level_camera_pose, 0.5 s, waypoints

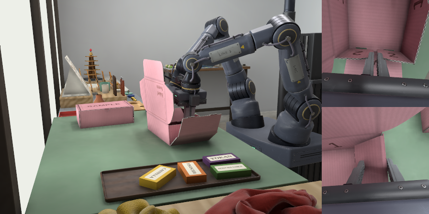R 2 304 1302, -46 87 -18, -36 0 93, 47. L 97 298 1107, -4 99 10, 93 1 36, 6. Base. Camera 377, 0 21 98, 100 2 0
R500576575454587482464500593047 L524574527496599510593501536006 B500500500

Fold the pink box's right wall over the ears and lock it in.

R497584578454587482464500593009 L524576527496599510593500536009
